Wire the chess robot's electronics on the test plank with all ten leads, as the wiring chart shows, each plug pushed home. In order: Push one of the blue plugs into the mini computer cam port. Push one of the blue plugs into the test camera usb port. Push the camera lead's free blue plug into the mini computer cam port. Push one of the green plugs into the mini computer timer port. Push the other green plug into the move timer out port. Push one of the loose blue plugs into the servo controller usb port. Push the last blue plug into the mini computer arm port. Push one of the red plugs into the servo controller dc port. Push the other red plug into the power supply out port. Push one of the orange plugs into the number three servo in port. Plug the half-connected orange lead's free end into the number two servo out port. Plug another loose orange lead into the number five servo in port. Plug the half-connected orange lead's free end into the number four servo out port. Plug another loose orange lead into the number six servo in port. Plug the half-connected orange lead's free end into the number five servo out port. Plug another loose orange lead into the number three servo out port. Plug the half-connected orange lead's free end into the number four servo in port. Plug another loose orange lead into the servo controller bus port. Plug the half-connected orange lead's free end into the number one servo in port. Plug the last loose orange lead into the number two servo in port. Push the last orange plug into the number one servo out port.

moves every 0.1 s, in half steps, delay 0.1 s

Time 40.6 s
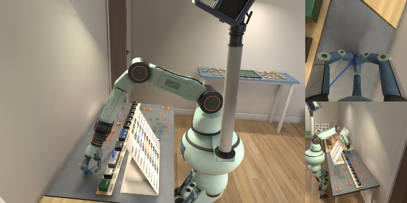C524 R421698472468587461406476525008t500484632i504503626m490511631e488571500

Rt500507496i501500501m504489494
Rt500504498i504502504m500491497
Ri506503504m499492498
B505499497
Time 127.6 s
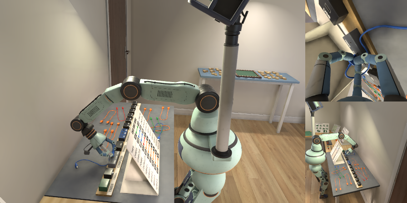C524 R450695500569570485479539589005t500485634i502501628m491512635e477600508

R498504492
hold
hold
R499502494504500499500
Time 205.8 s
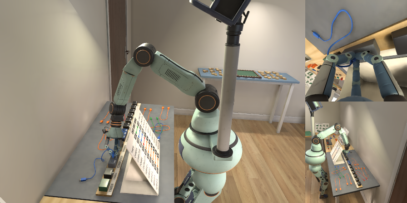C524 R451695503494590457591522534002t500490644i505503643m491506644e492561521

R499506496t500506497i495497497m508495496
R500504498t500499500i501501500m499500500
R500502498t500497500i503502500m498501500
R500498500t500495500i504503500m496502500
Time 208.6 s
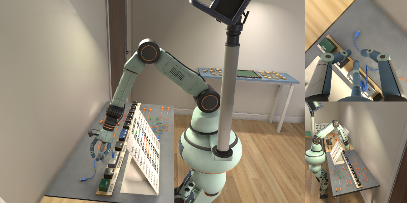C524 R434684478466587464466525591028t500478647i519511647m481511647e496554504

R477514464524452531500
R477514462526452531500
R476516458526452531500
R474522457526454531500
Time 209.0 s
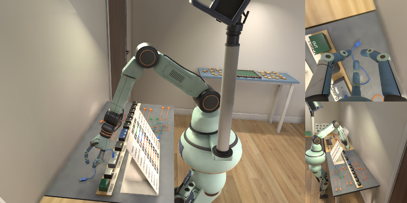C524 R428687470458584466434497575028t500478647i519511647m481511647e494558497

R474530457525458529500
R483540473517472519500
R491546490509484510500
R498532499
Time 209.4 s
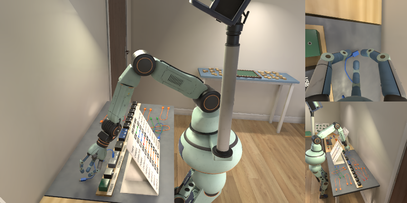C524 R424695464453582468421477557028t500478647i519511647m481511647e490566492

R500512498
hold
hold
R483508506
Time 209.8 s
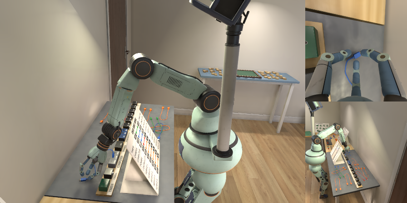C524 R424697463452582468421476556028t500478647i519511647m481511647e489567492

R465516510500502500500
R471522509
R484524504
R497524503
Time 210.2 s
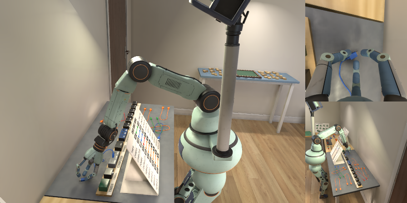C524 R419701465452582468421476557028t500478647i519511647m481511647e486573493

R499520502
R500512500
R500506500m498500501
Rm497499501
hold
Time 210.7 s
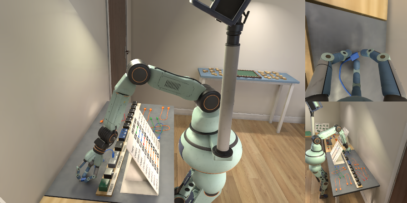C524 R419703465452582468421476557027t500479646i519511647m483512646e485574493

Rt500504501i496498500m502497501
hold
Rt500504500i496498500m502497500
R498506500t500505500i495497500m503496500
Rt500501500m499499500
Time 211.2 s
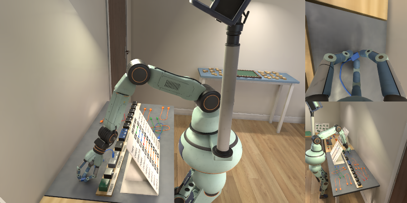C524 R419703465452582468421476557019t500483647i515509647m486510646e485575493

Rt500499500i495497500
Ri495497500
Rt500499500i495497500
Ri495497500
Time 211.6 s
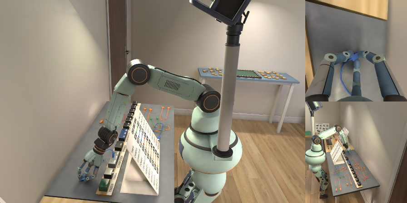C524 R419704465452582468421476557014t500484646i510506647m486510646e485575493

Ri495497500
Rt500501500i497499498m500498500
Rt500504498i494497495m505495497
Rt500505498i494497495
Rt500505498m506495497
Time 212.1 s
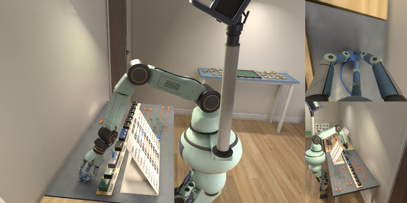C524 R418704465452582468421476557009t500484646i505503645m487510645e485575493

R500504500i496498499
Ri497498499
R500506500
hold
Ri496498498
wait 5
R500502500
R500500500
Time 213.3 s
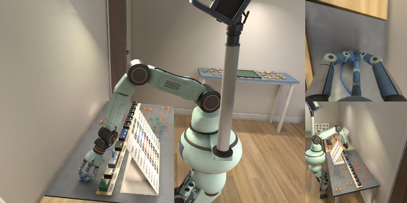C524 R418704465452582468421476557009t500484646i505502645m487510646e485575493

R500494498
R500486500
R500480500t500505498m505494497
R500480500t500503499m503497498
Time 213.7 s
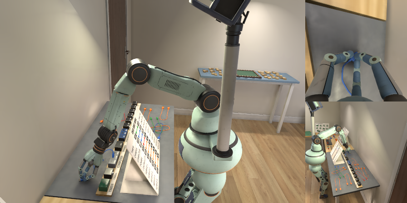C524 R418701465452582468421476557002t500487645i502501644m490507644e486572493

R500482500t500503499i497498498m503497498
R500484500t500501502i502501503m500500502
R500490500
Rt500502501m500499502
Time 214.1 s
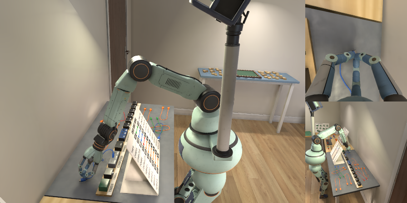C524 R418698465452582468421476557003t500487646i503501645m489507645e487570493

Rt500505500m503498501
Rt500502500i504502501m500500501
R505478497t500489500i516509500m491505500
R512450491
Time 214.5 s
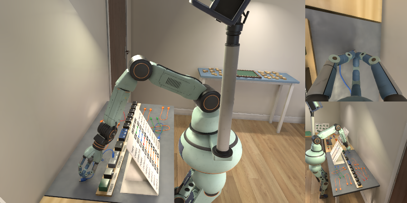C524 R419697465452582468421476557004t500489647i505503647m490506647e488568493

R520470487
R521524485
R516540488i502501500
R505520495
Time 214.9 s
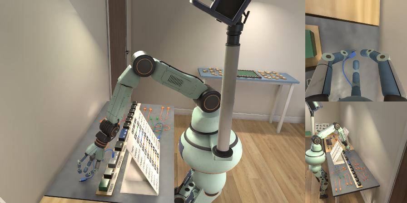C524 R422696462452582468421476557028t500478647i519511646m481511647e489567491

hold
hold
R484508510500488500500
R472516519500476500500
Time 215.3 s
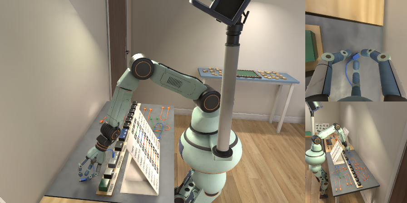C524 R422697462452582467421476556029t500478647i519511646m480511647e488569492

R477524518500480500500
R490524509
R497524503
R500520502
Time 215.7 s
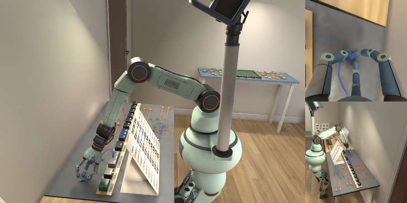C524 R418702465456582463415476547029t500478647i519511646m480511647e485574495

R500512500
R500506500
hold
Rt500499500m498500501
Rt500505500i495497500m502497501
Ri491495500
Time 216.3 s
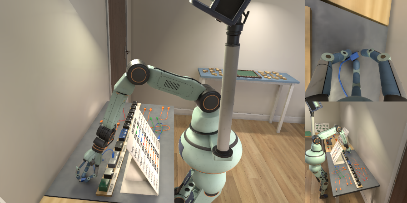C524 R418703465456582463415476547027t500478646i519511646m482511646e485575495

Ri496498500m503497500
Rt500505500i495497500m503497500
Rt500503499i497498498m503497499
Rt500506496i492495495m508494495
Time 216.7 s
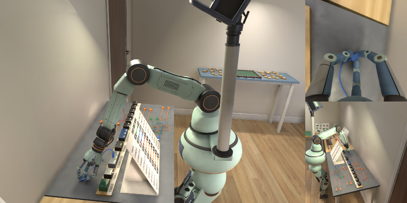C524 R418703465456582463415476547016t500484647i513507647m486510647e485575495

Rt500510495i488493492m513490492
Rt500510495i489494493
Rt500506498i497499499m505492497
R500502500t500505498i504502503m502491498
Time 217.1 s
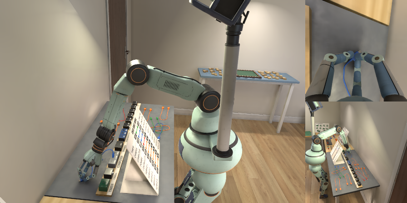C524 R418704465456582463415476547005t500486645i502501640m490511645e485576495

Rt500506497i504503503m503489496
Rt500507497i501501501m505488495
Ri497498498m506488494
Rt500509496i495497497m507487494
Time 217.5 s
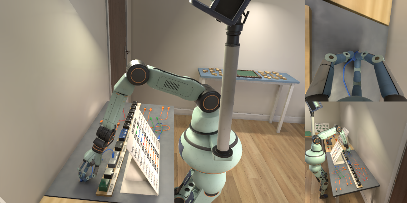C524 R418704465456582463415476547007t500485645i505503642m490510645e485576495

Rm508487493
Rt500510495m507486493
Ri498499499
hold
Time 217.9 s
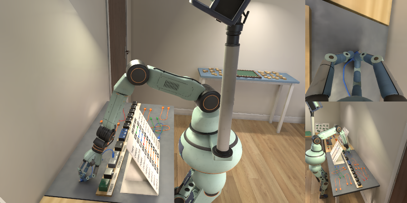C524 R418704465456582463415476547005t500486645i502501640m490510645e485576495

hold
Ri499500500m507485493
hold
hold
R500500500i499501500m507484493
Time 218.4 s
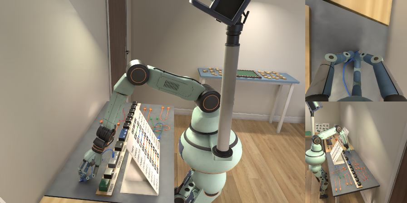C524 R418704465456582463415476547005t500486645i502501640m489510645e485576495

R500496500
R500490500t500509496i502502501m504485494
R500486500t500505498i504502502m501491497
R500482500t500504498i506502503m501493498
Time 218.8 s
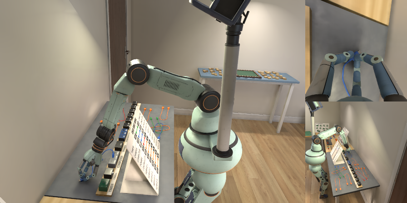C524 R418702465456582463415476547006t500485646i503502641m488509645e485574495

R500478500
R500480500t500501500i501500501m504501499
R500484500t500502500i498499499m505501499
R500490500t500496502i504502502m497504502
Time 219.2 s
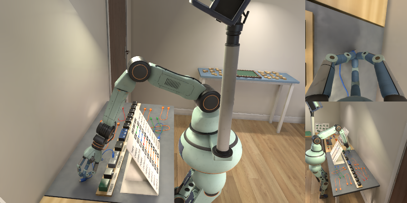C524 R418698465456582463415476547003t500489644i507504643m491503643e487571496

Rt500501500i498499500m502500500
Rt500496502i504503503m496503503
R500500500t500502499i498499499m503499499
R500496500t500506498i493496496m508496496
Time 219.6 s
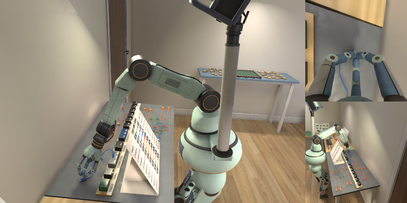C524 R418697465456582463415476547006t500488645i508505645m490506645e487570496

R500486500t500498501i502501501m498501501
R500476500t500501500i498499500m501499500
R500466500t500497502i504502503m496502503
R500466500t500503499i497499499m503498499
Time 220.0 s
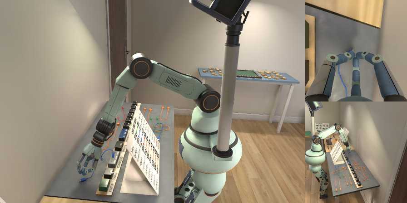C524 R418693465456582463415476547003t500489645i507504645m491505645e489567496

R500478500t500498502i504502502m498502502
Rt500499501
hold
hold
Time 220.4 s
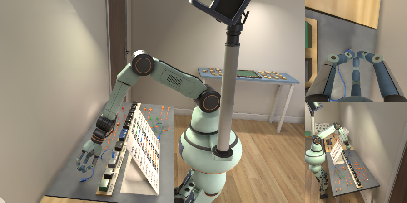C524 R418690465456582463415476547008t500488646i511506647m490506647e490564496

Rt500498501i502501501m498501501
Rt500486505i512507505m488507505
Rt500468508i530518507m469517507
Rt500448503i549529502m451528502
Rt500452497i545526496m454526496
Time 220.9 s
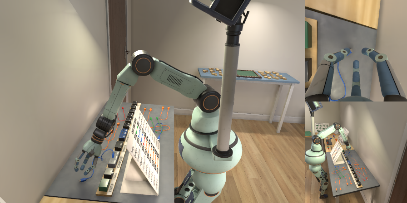C524 R418690465456582463415476547070t500456654i537522654m463521654e490565496

Rt500463493i534519493m466520493
Rt500480494
Rt500492497i508505497
Rt500496499
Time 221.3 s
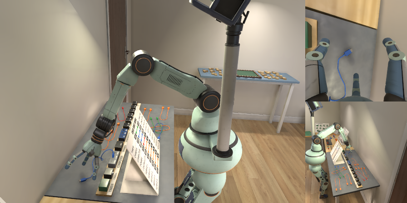C524 R418690465456582463415476547142t500420647i570540647m430541647e490565496

hold
R500498500t500503500i496498500m504498500
R501482496t500513500i490494500m510494500
R504468491502500500500i490494500
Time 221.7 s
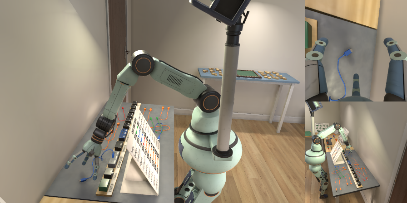C524 R418688465456582463415476547137t500423647i566538647m434538648e490563496

R513502478506498499500t500509499i491495499m508495499
R521552468508498498500t500506499i491495499m508495499
R515568476506500499500t500505500i490494500m509495500
R506558490504500499500t500505500i490494500m510494500
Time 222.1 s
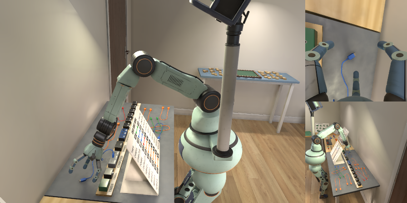C524 R422695460457584466414475545111t500435646i554531646m445532647e489567491

R502534500t500506500i489494500m510494500
Rt500508500i490494500m510494500
Rt500508500i490494499m510494500
Rt500508500i490494495m510494497
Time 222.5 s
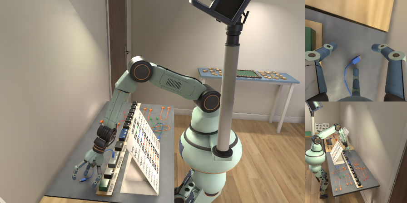C524 R422699460457584466414475545087t500443647i542524646m457525647e488570491

Rt500508500i490494491m510494493
Rt500509500i488493488m510494489
Rt500511497i490494491m511494489
Rt500512492i491495494m510495492
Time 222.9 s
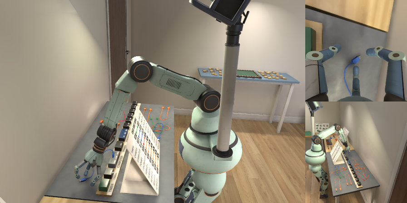C524 R422699460457584466414475545058t500454646i527516635m470517636e488570491

Rt500512489i493496498m509495496
Rt500512489
Rt500510493
Rt500508497m502499500
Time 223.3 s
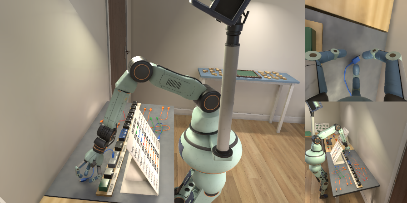C524 R422699460457584466414475545036t500470633i521512633m479512632e488570491

Rt500506499
Rt500503501
Rt500494502i496498499m503498499
Rt500502500i499500500m500499500
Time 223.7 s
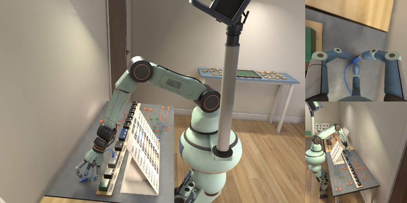C524 R422699460457584466414475545032t500474634i520511632m480512632e488570491

Rm499500500
Rm499501500
hold
Ri501500500
hold
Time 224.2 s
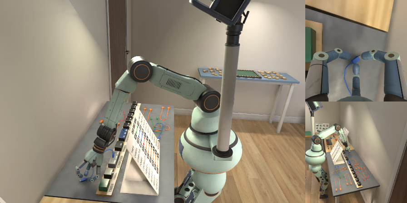C524 R422699460457584466414475545030t500477633i519512632m480512632e488570491

R489504505
R473512515500498500500
R469520517
R478524511
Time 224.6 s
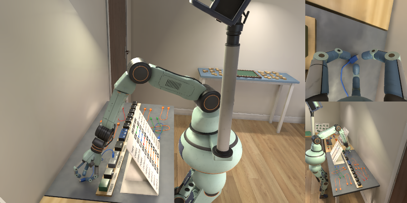C524 R417702462458584466414475544030t500477633i520511632m480512632e486574492

R491524504
R498520500
R500514500
R500506500
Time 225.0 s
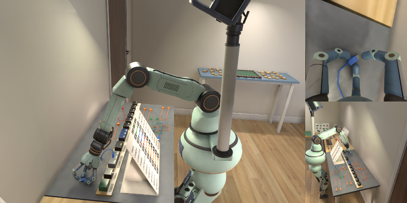C524 R416706462458584466414475544030t500477633i520511632m480512632e484578492

hold
Rm499500501
hold
Rt500510500i491495500m508494501
R500504500t500502499i497498499m502498499
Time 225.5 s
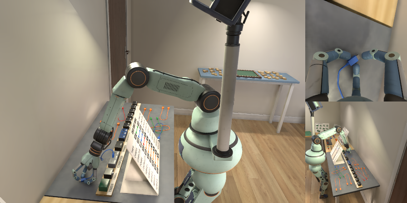C524 R416706463458584466414475544027t500479633i519511633m482511632e484578492

R500506500t500504498i494497497m505496497
Rt500505497i492496495m507495495
hold
Rt500505498
